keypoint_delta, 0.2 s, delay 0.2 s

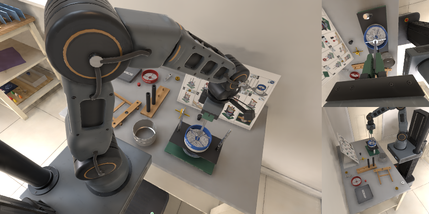R 188 457 334, 0 100 1, -48 0 -88, 7. Base. Camera 741, 4 78 62, 100 -5 0

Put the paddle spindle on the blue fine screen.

R499502500497500492504500505 B500500500
